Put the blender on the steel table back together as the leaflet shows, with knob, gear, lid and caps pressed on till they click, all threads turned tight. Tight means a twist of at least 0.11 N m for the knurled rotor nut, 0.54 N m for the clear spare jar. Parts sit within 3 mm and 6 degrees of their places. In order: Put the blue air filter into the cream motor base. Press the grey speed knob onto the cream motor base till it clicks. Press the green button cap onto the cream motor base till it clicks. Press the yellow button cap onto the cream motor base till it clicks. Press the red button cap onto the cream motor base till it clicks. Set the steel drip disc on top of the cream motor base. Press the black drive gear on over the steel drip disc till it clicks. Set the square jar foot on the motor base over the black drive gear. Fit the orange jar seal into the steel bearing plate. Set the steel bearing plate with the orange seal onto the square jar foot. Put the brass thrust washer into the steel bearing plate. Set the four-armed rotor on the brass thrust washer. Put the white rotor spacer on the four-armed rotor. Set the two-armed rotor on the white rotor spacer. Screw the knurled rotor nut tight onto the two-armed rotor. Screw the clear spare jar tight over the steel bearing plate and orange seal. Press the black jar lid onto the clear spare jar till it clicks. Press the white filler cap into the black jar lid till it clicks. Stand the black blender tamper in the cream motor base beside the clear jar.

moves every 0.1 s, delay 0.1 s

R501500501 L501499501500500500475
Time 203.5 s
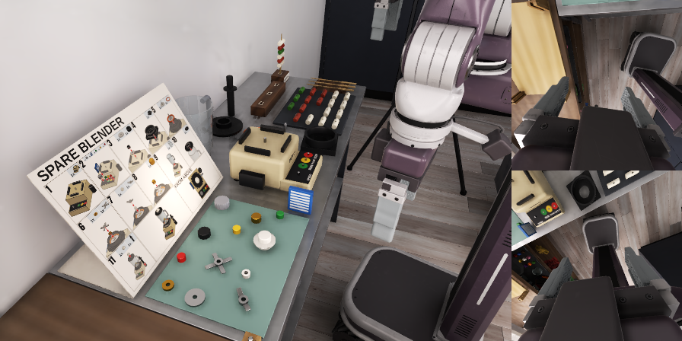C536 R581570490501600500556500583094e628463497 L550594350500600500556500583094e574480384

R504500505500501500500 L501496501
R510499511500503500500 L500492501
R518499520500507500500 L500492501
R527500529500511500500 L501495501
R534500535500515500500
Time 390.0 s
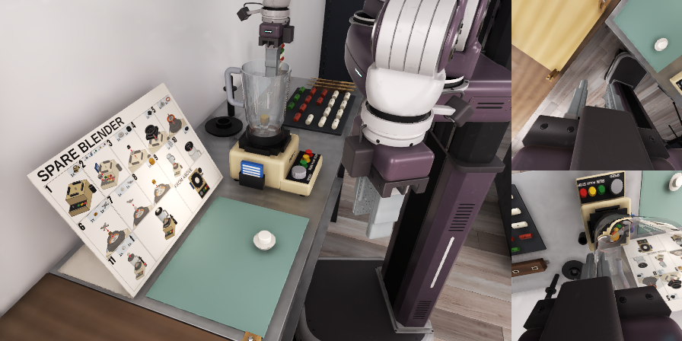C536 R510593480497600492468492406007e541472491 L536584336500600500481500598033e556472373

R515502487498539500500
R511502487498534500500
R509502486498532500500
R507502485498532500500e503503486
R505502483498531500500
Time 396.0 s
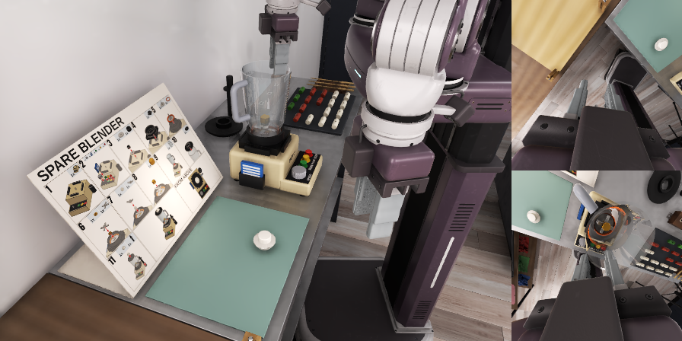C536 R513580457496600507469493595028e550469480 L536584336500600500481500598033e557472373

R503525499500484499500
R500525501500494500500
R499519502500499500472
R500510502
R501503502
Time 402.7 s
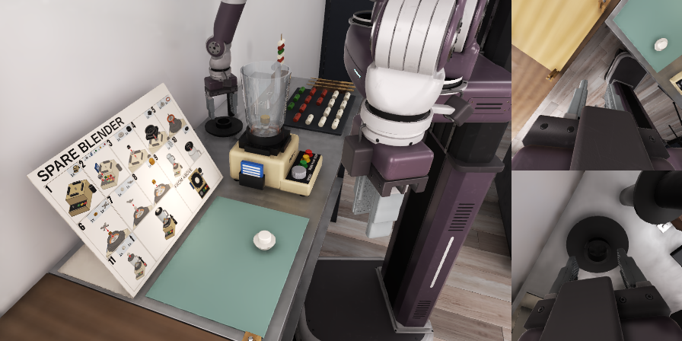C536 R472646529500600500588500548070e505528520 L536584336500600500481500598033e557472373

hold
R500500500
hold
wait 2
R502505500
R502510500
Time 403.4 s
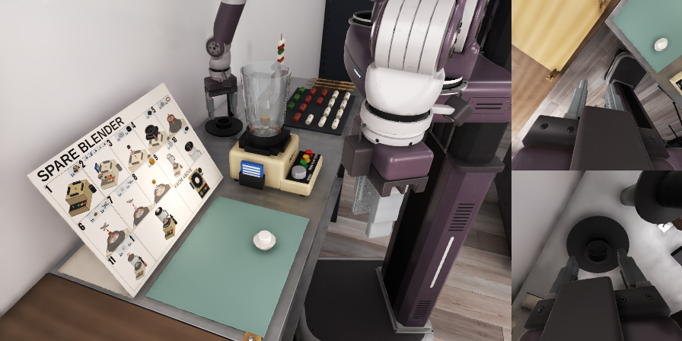C536 R471646529500600500588500548070e505528520 L536584336500600500481500598033e557472373

R502514500
R502516500
R501514501
R501510501
R501505500
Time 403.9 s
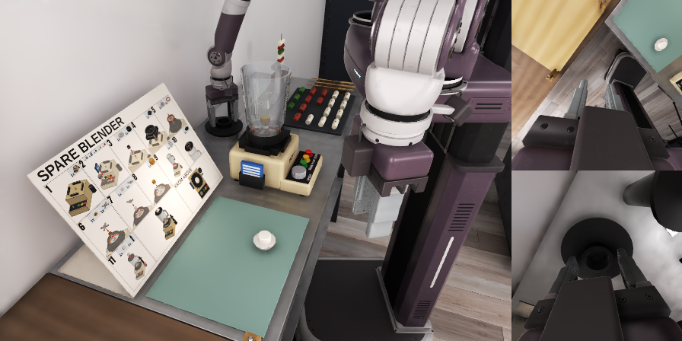C536 R472653529500600500588500548070e504535520 L536584336500600500481500598033e557472374

hold
hold
hold
R501499500500500500460
R501499500500500500460
R501500501500500500460
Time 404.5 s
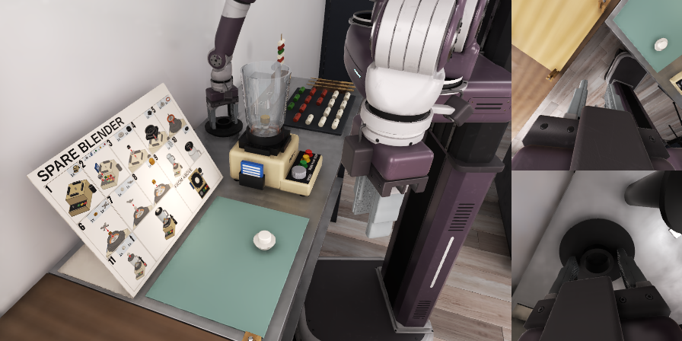C536 R472655529500600500588500548058e504536520 L536584336500600500481500598033e557472373

R501500501500500500490
R501495500500500500490
R501487499500499500490
R503476496500496500500
R507465490500492500500
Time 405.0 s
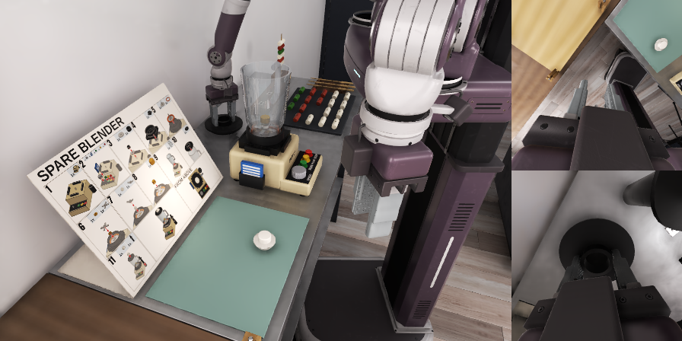C536 R472651528500600500587500549052e504534520 L536584336500600500481500598033e557472373

R510457484500487500500
R511453481500485499500
R512452480499484499500
R513452480499483499500
R512451480500482499500
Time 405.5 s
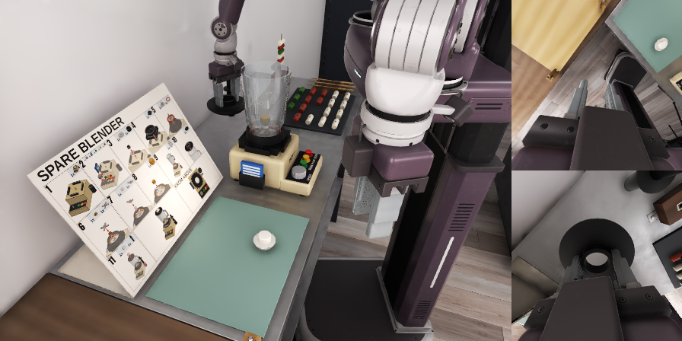C536 R478628519499600500572500570052e509511514 L536584336500600500481500598033e557472373

R512451480500482499500
R513451480499482499500
R513451480499482499500
R512451480500482500500
R512451480500482500500
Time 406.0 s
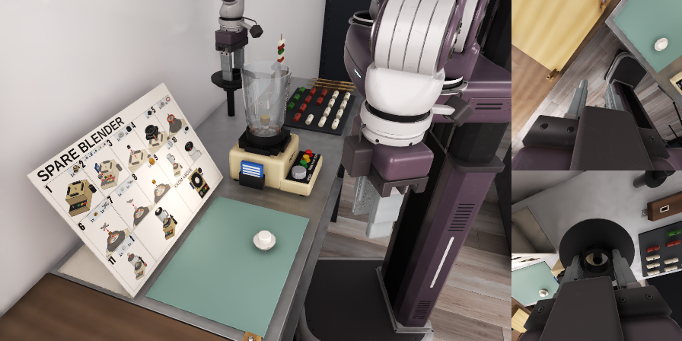C536 R483604509500600500548500588052e521488506 L536584336500600500481500598033e557472373

R513452479500482499500
R513452479500481499500
R515458476499477499500
R517468471499472499500
R519480468500470499500
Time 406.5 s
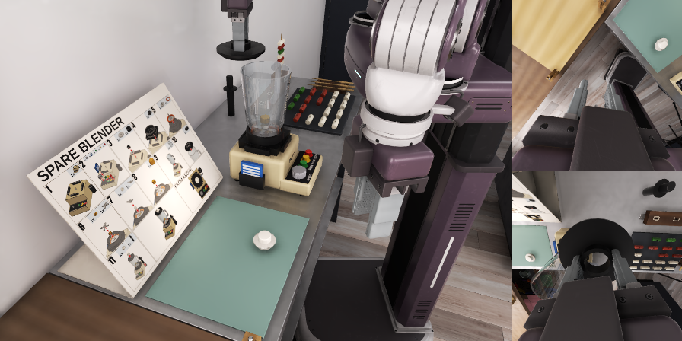C536 R491578496500600500507500600052e539472499 L536584336500600500481500598033e557472373

R519490468500469500500
R517496472499472500500
R513498479499478499500
R508498488500487499500
R503498496500494500500
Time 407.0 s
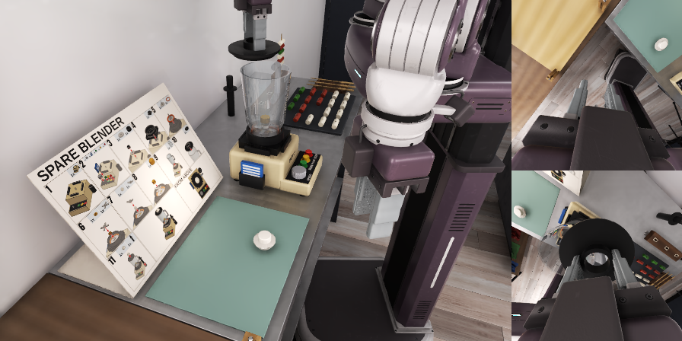C536 R499574481500600500460500592052e547468493 L536584336500600500481500598033e557472373

R501499500
R501500501499500500500
hold
hold
R503499495
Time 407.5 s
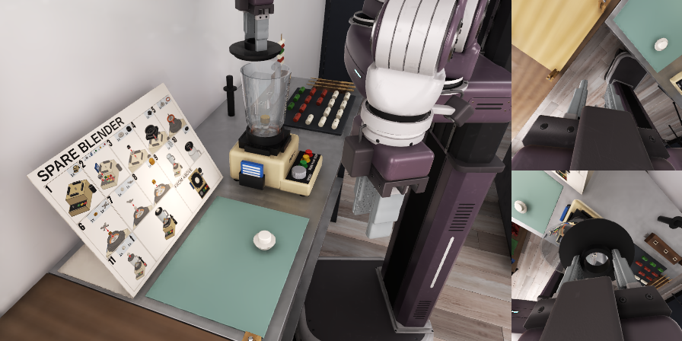C536 R500574480500600500457500590052e548468493 L536584336500600500481500598033e557472373

R507500488
R511501480
R513502475499500500500
R513504476
R510507481
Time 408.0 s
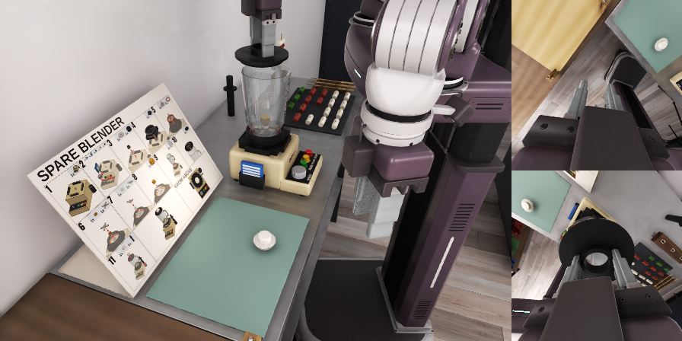C536 R504574472500600500458500591052e549468490 L536584336500600500481500598033e557472373

R506509490
R502510498
R501509502499500500500
R501507502
R501504501
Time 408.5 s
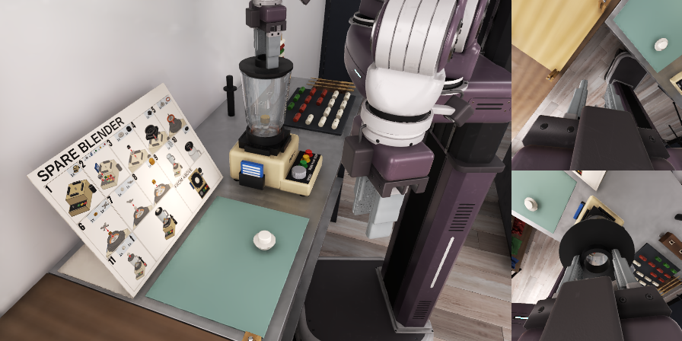C536 R506580467500600499458501591052e548470487 L536584336500600500481500598033e557472374

hold
hold
hold
R501502500
R501505500
R501507500
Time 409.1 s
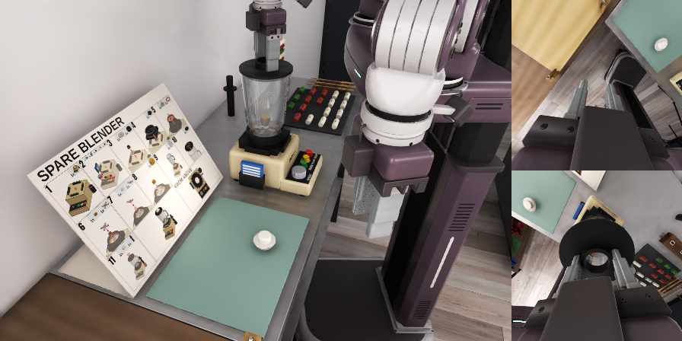C536 R506581467500600500458500591052e547470486 L536584336500600500481500598033e557472373

R501510501
R501513501
R501516501
R501516501
R501515500
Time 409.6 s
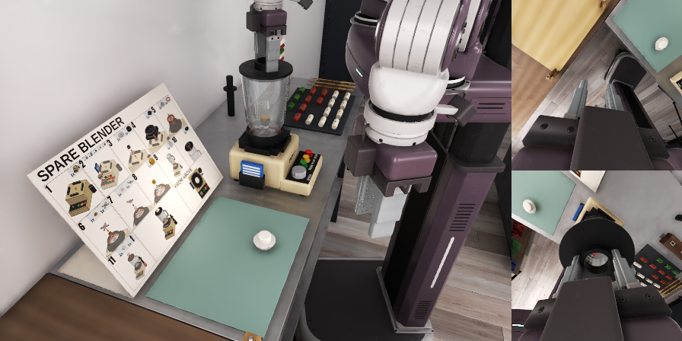C536 R506582467499600499458500591052e546471486 L537584336500600500481500598033e557472373

R498500501500500500500
hold
hold
hold
hold
L500500501
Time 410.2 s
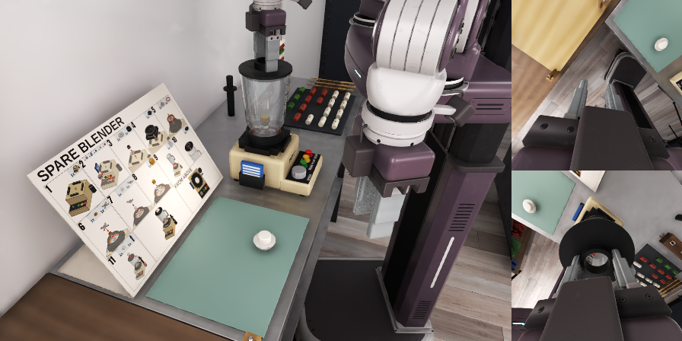C536 R506582467499600499458500591052e546471486 L536584336500600500481500598033e557472374

R498499500
hold
hold
R499499501
hold
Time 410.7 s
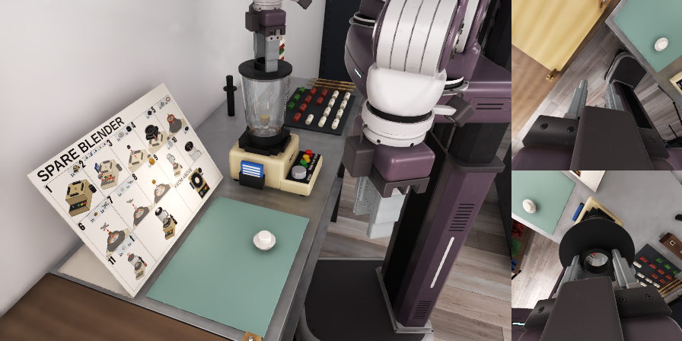C536 R506582467499600499458500591052e546471486 L536584336500600500481500598033e557472373

hold
R499500500
R499501500500500500512
hold
hold
hold
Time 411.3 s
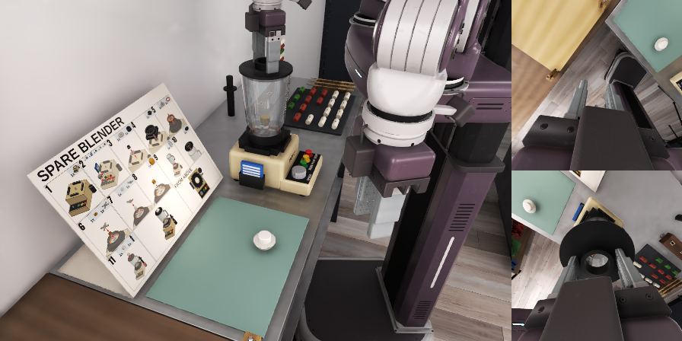C536 R506582467499600500458500591064e546471486 L536584336500600500481500598033e557472373

hold
hold
R500494501
R500486500
R498480492
R495480481
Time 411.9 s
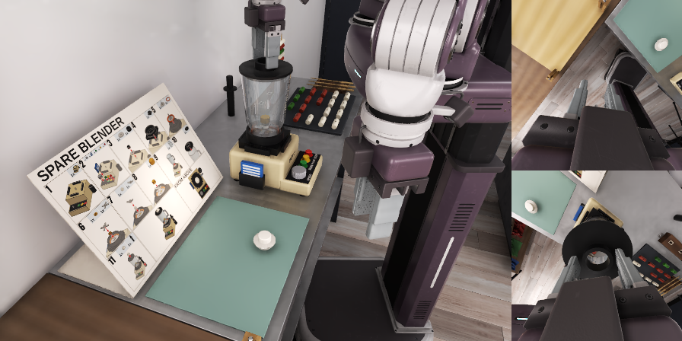C536 R505578466499600499458500591064e548469487 L536584336500600500481500598033e557472373

R491487469500501500500
R488496460500502500475
R488503460499502500500
R490507466499502500500
R493507476499502500500
